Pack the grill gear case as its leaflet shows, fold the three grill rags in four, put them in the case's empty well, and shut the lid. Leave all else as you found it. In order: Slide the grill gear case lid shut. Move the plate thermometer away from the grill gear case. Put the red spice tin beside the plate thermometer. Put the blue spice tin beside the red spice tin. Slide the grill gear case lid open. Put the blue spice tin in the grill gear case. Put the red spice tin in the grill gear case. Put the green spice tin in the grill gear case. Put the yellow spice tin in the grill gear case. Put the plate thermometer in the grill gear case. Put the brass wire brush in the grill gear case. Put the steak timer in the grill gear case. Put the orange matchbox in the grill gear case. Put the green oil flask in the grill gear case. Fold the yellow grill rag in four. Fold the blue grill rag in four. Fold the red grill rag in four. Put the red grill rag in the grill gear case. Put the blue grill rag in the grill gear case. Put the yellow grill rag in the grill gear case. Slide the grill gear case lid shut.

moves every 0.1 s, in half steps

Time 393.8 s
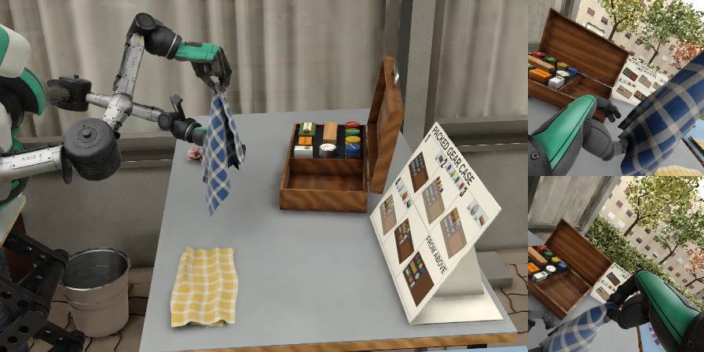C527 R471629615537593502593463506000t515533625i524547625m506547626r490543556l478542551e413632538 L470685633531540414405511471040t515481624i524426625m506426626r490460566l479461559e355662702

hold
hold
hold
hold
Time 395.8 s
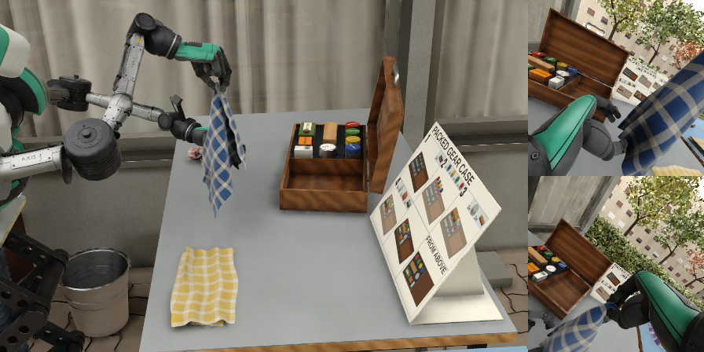C527 R471629615537593502593463506000t515533625i524547625m506547626r490543556l478542551e413632538 L470685633531540414405511471040t515481624i524426625m506426626r490460566l479461559e355662702

hold
hold
hold
hold
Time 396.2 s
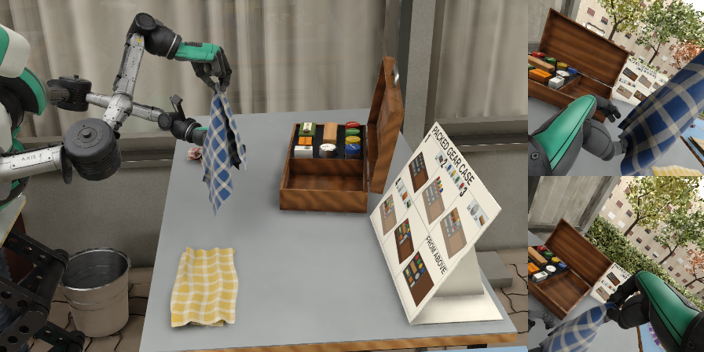C527 R471629615537593502593463506000t515533625i524547625m506547626r490543556l478542551e413632538 L470685633531540414405511471040t515481624i524426625m506426626r490460566l479461559e355662702

hold
hold
hold
hold
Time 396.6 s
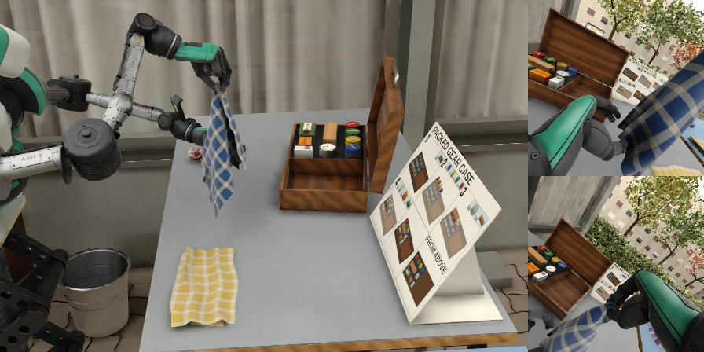C527 R471629615537593502593463506000t515533625i524547625m506547626r490543556l478542551e413632538 L470685633531540414405511471040t515481624i524426625m506426626r490460566l479461559e355662702

hold
hold
hold
hold
hold
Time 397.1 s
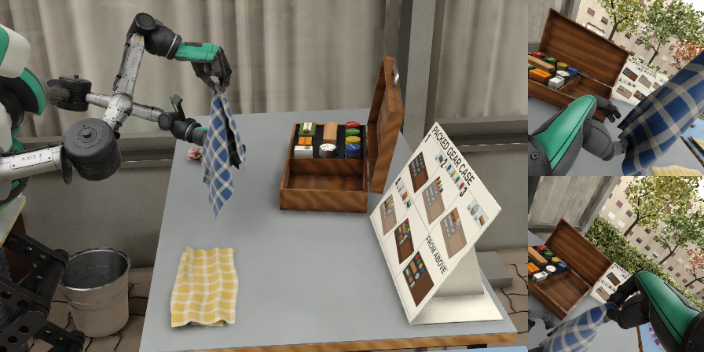C527 R471629615537593502593463506000t515533625i524547625m506547626r490543556l478542551e413632538 L470685633531540414405511471040t515481624i524426625m506426626r490460566l479461559e355662702

hold
hold
hold
hold
hold
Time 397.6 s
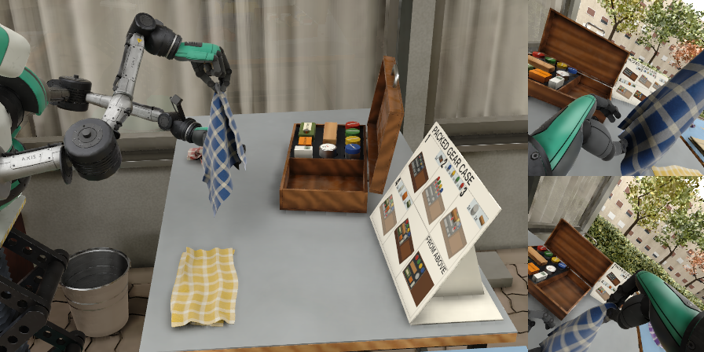C527 R471629615537593502593463506000t515533625i524547625m506547626r490543556l478542551e413632538 L470685633531540414405511471040t515481624i524426625m506426626r490460566l479461559e355662702

hold
hold
hold
hold
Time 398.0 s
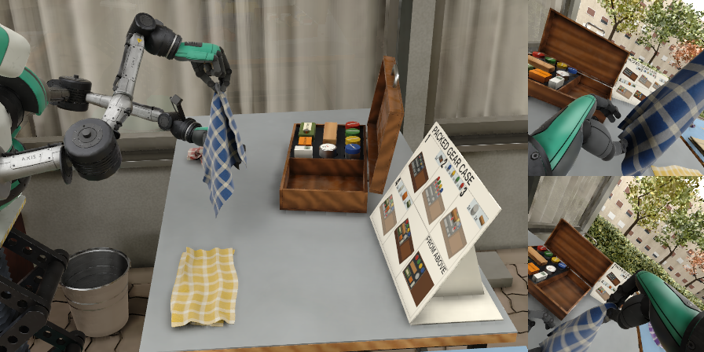C527 R471629615537593502593463506000t515533625i524547625m506547626r490543556l478542551e413632538 L470685633531540414405511471040t515481624i524426625m506426626r490460566l479461559e355662702

hold
hold
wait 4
L497494508
L497488514t500499500m500501500
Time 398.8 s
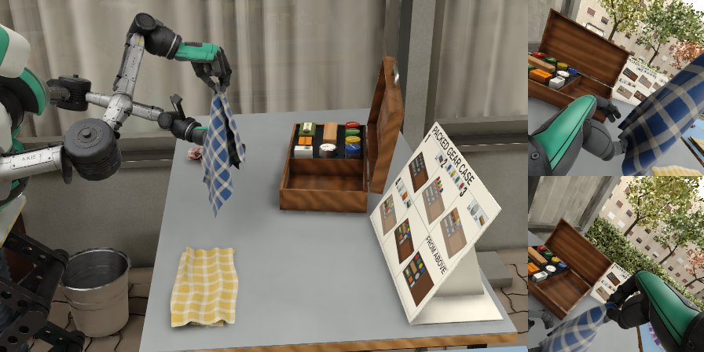C527 R471629615537593502593463506000t515533625i524547625m506547626r490543556l478542551e413632538 L470684634531540414405511471040t515481624i524426625m506426626r490460566l479461559e355662702

L498484518i500501500
L501484515t500497500i500503500m500503500
L509486512i500501500e504492501
L515488506t500493499i500503500m500504499r500500498l500499498
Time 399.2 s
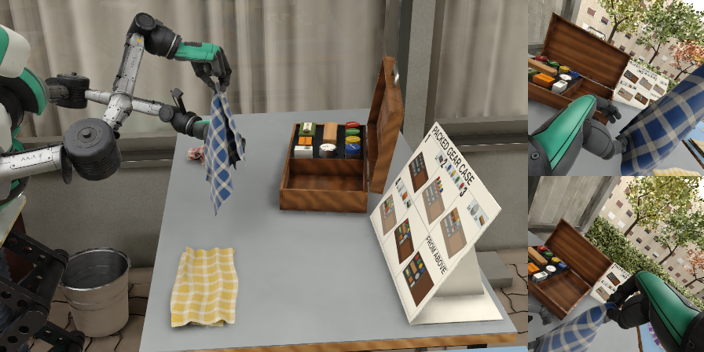C527 R471629615537593502593463506000t515533625i524547625m506547626r490543556l478542551e413632538 L471682637531541414405511471035t515478624i524428625m506428626r490460566l479461559e354661703

L518488502t500497500i500504500m500504500r500501500l501500500
L517490500i500502500m500502500r500501500
L511494498t500494499i500504499m500504499r500500499l500500499
L504498500t500501500i500501500m500501500r500499501l500500501
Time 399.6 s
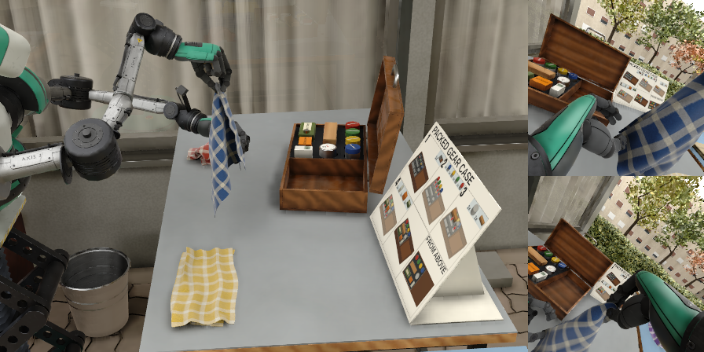C527 R471629615537593502593463506000t515533625i524547625m506547626r490543556l478542551e413632538 L474680637531541414405511471026t515473624i524432625m506433625r490460565l479461558e357661702

Lt500496499i500503499m500503499r500499500l500499500
Lt500503501i500500501m500499501r500500501l500500501
hold
Lt500502501
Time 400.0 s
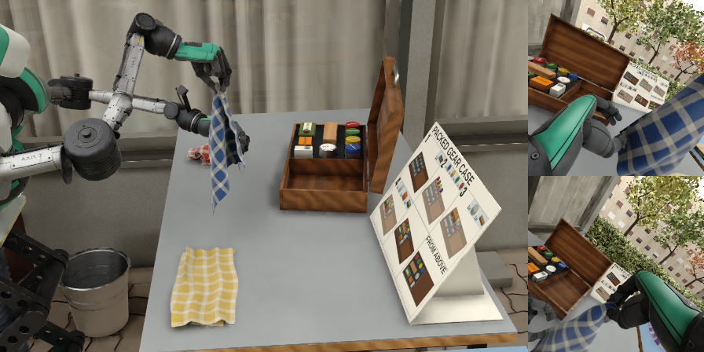C527 R471629615537593502593463506000t515533625i524547625m506547626r490543556l478542551e413632538 L474680637531540414405511471028t515475624i524432626m506432625r490460566l479461559e357661702

Lm500499500
hold
hold
hold
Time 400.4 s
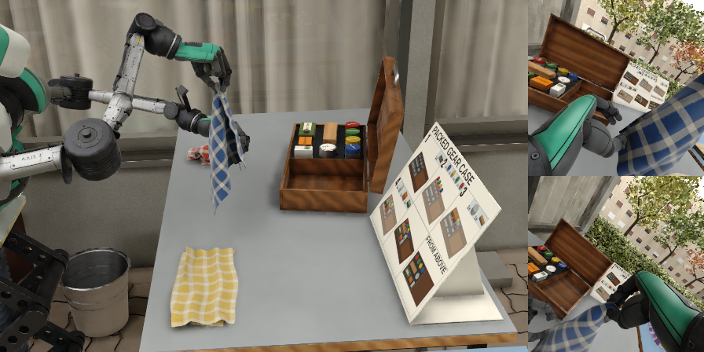C527 R471629615537593502593463506000t515533625i524547625m506547626r490543556l478542551e413632538 L474680637531540414405511471028t515475624i524432626m506432625r490460566l478461559e357661702

L494498511
L488494521
L483492528
L481492527
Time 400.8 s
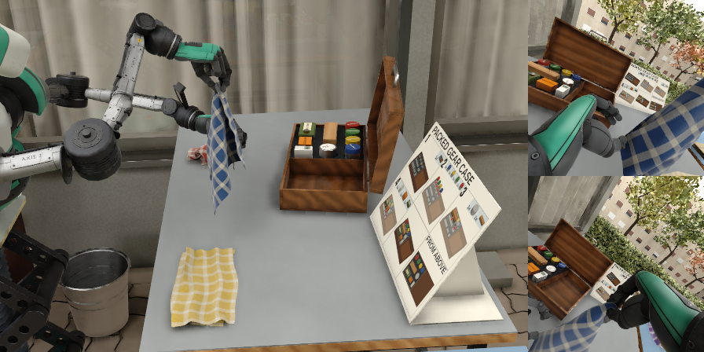C527 R471629615537593502593463506000t515533625i524547625m506547626r490543556l478542551e413632538 L471679641531541414405511471028t515475624i524432626m506432625r490460566l478461559e354660703

L482496525
L486496520500500500500
hold
hold
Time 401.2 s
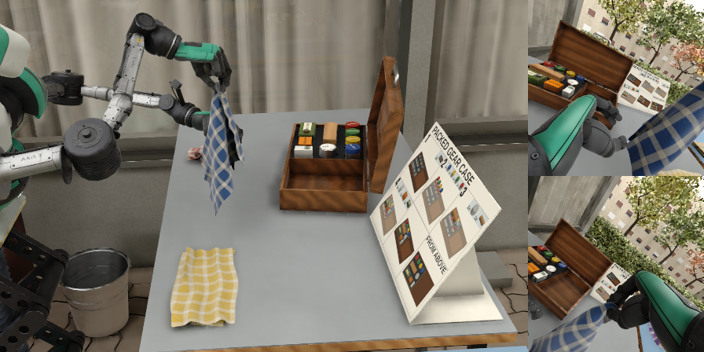C527 R471629615537593502593463506000t515533625i524547625m506547626r490543556l478542551e413632538 L469679645531541414405511471028t515475624i524432626m506432625r490460566l478461559e350659704

L500500500
hold
hold
hold
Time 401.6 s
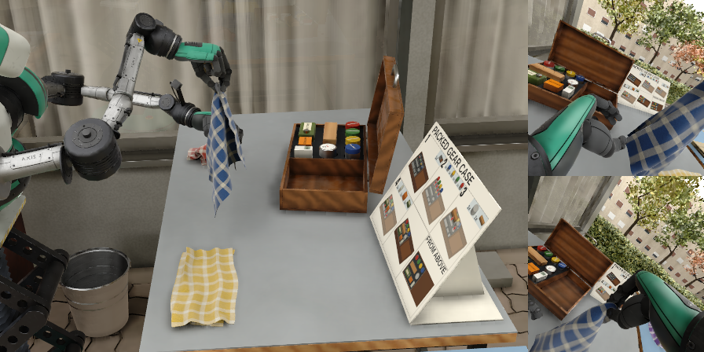C527 R471629615537593502593463506000t515533625i524547625m506547626r490543556l478542551e413632538 L469679645531541414405511471028t515475624i524432626m506432625r490460566l478461559e350659704

hold
hold
hold
hold
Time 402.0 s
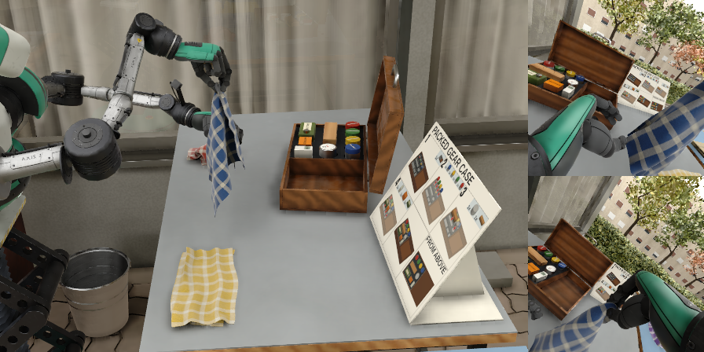C527 R471629615537593502593463506000t515533625i524547625m506547626r490543556l478542551e413632538 L469679645531541414405511471028t515475624i524432626m506432625r490460566l478461559e350659704

hold
hold
hold
hold
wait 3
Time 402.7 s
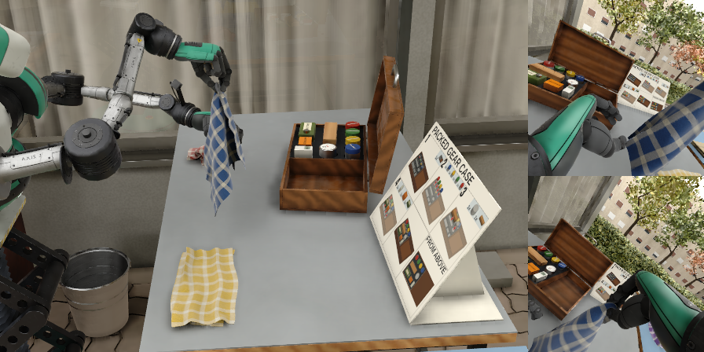C527 R471629615537593502593463506000t515533625i524547625m506547626r490543556l478542551e413632538 L469679645531541414405511471028t515475624i524432626m506432625r490460566l478461559e350659704

hold
hold
hold
hold
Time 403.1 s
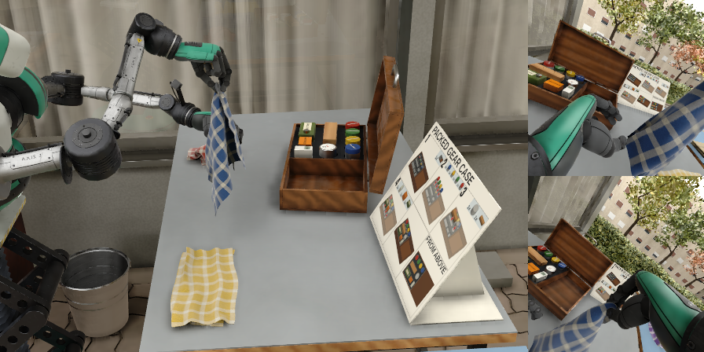C527 R471629615537593502593463506000t515533625i524547625m506547626r490543556l478542551e413632538 L469679645531541414405511471028t515475624i524432626m506432625r490460566l478461559e350659704

hold
hold
hold
hold
L505500498499504502500t500501500i500499500m500499500
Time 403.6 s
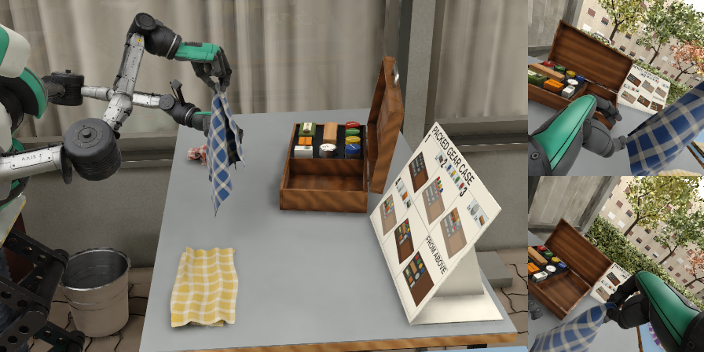C527 R471629615537593502593463506000t515533625i524547625m506547626r490543556l478542551e413632538 L469679645531541414405511471028t515475624i524432626m506432625r490460566l478461559e350659704

L510500495500510504500t500502500i500498500m500498500
L515500493500514506500
L518500492500516506500t500502500i500498500m500498500
L518502492499518508500
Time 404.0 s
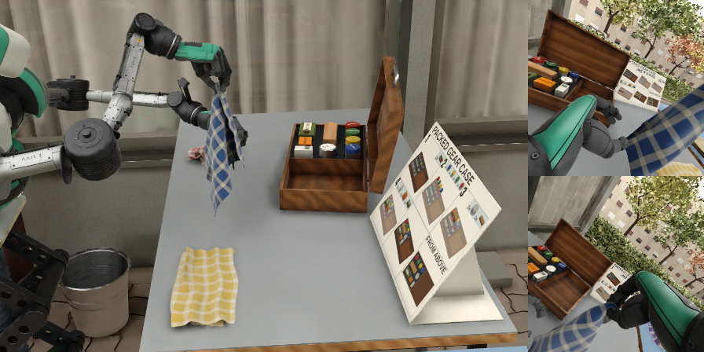C527 R471629615537593502593463506000t515533625i524547625m506547626r490543556l478542551e413632538 L472679644522541412402507479032t515476624i524430626m506430625r490460566l478461559e355664702

L518500492499518508500t500502500i500498500m500498500
L518500492499518508500
L519500490499518508500t500502500i500498500
L521500491501518509500m500499500
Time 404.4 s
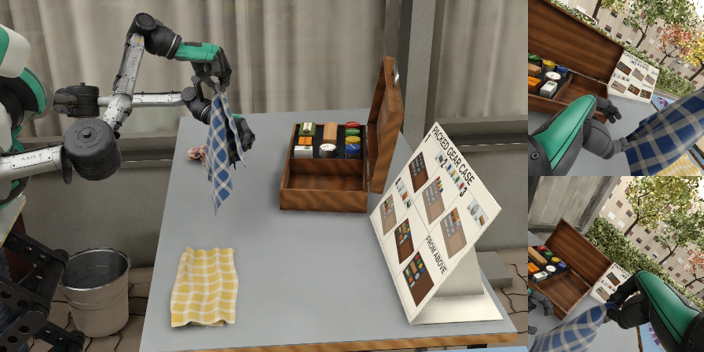C527 R471629615537593502593463506000t515533625i524547625m506547626r490543556l478542551e413632538 L475679642508542409400501492035t515478624i524428626m507428625r490460566l478461559e364667697

L521502491501518509500t500502500i500498500m500498500
L520502492499518508500
L516502491499516508500t500502500
L514500492500512506500
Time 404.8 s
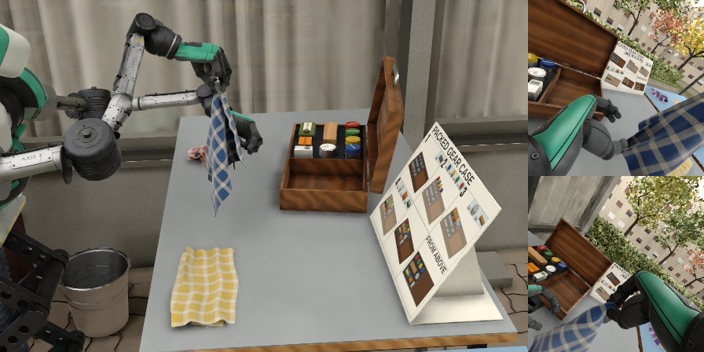C527 R471629615537593502593463506000t515533625i524547625m506547626r490543556l478542551e413632538 L478680640493541409400495505039t515480624i524426626m507426625r490460566l478461559e373668691

L510500495501510503500
L505500498
hold
hold
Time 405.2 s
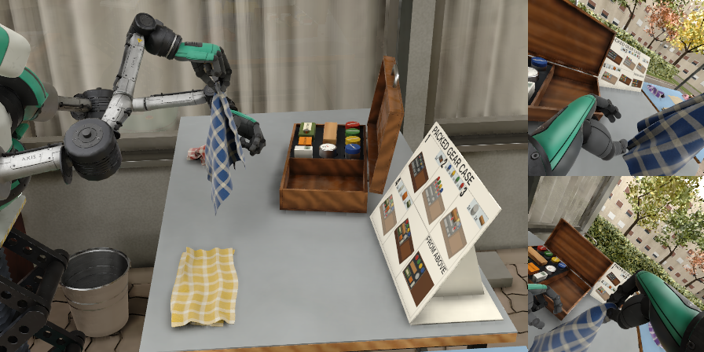C527 R471629615537593502593463506000t515533625i524547625m506547626r490543556l478542551e413632538 L480680639489542410401493509040t515481624i524426626m507426625r490460566l478461559e377668688

hold
hold
L500498500
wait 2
L499502491
L496506482
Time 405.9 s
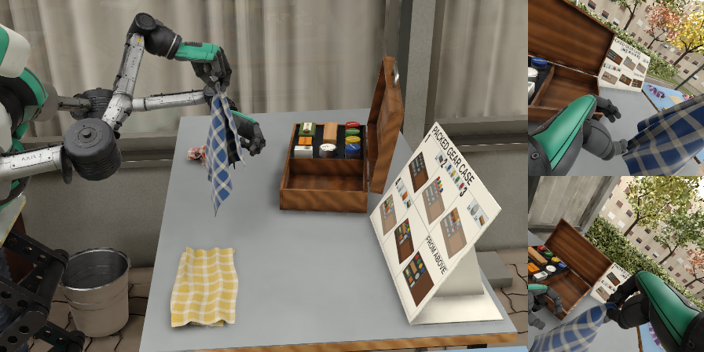C527 R471629615537593502593463506000t515533625i524547625m506547626r490543556l478542551e413632538 L480680638489542410401493509040t515481624i524426626m507426625r490460566l478461559e377668688

L494508475
L494508475
L496510475
L496510475
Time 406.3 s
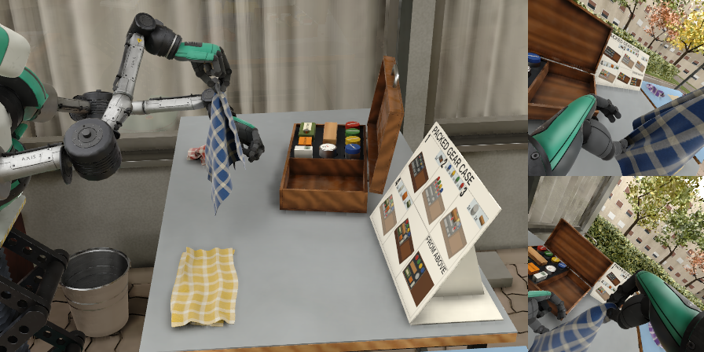C527 R471629615537593502593463506000t515533625i524547625m506547626r490543556l478542551e413632538 L479682633489542410401493509040t515481624i524426626m507426625r490460566l478461559e376670688

L496508477
L497504480
L498502489499500502500
hold
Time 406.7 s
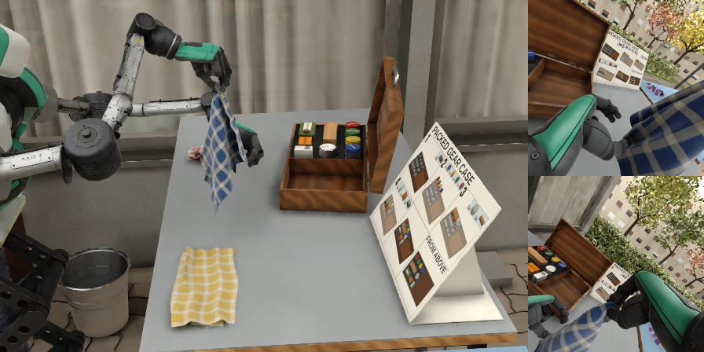C527 R471629615537593502593463506000t515533625i524547625m506547626r490543556l478542551e413632538 L478684630489541410401493509040t515481624i524426626m507426625r490460566l478461559e376670688

hold
hold
hold
hold
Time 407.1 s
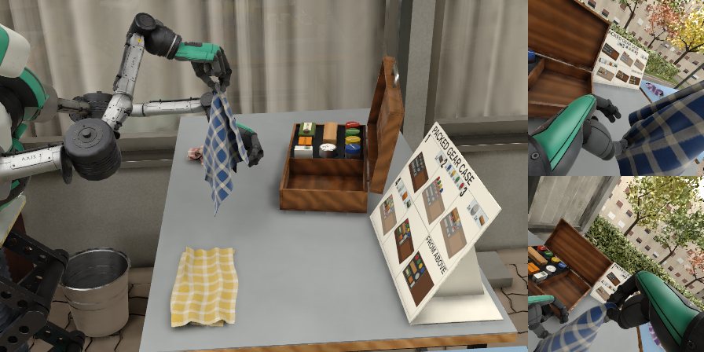C527 R471629615537593502593463506000t515533625i524547625m506547626r490543556l478542551e413632538 L478683630488541410401493509040t515481624i524426626m507426625r490460566l478461559e376670688

hold
hold
hold
hold
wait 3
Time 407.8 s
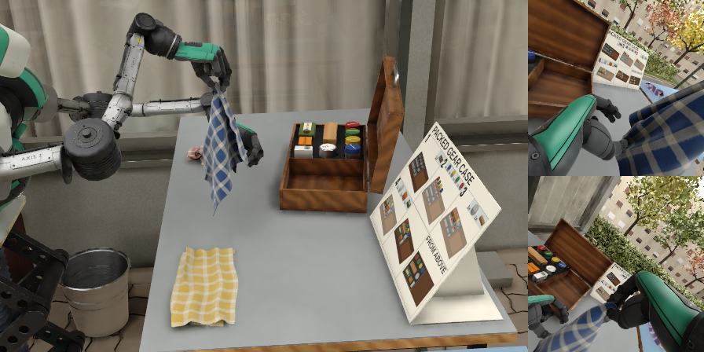C527 R471629615537593502593463506000t515533625i524547625m506547626r490543556l478542551e413632538 L478683630488541410401493509040t515481624i524426626m507426625r490460566l478461559e376670688

hold
hold
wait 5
R502498501500494500500
R504498500500488500500
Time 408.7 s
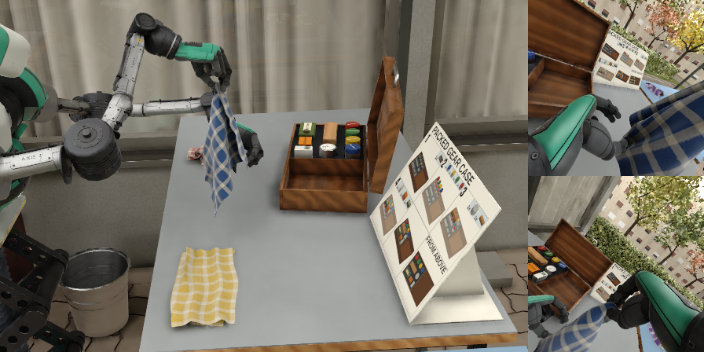C527 R471629615537593503592463507000t515533625i524547625m506547626r490543556l478542551e413632537 L478683630488541410401493509040t515481624i524426626m507426625r490460566l478461559e376670688

R507498498500482500500
R510498497500478500500
R511498498500476500500
R513500499500476500500
